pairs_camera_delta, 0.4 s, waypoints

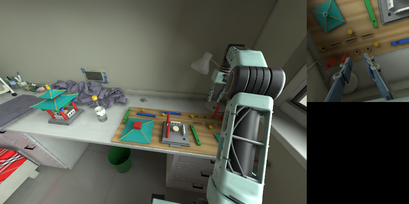R 394 -23 670, -1 81 59, -99 -9 11, 35. Base. Camera 589, 0 -80 -59

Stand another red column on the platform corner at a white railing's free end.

position x=+68 y=+10 z=+27 rotation rx=+0.0 ry=+0.3 rz=-0.4 | base forward=+0 left=+0 turn_left=+0.0
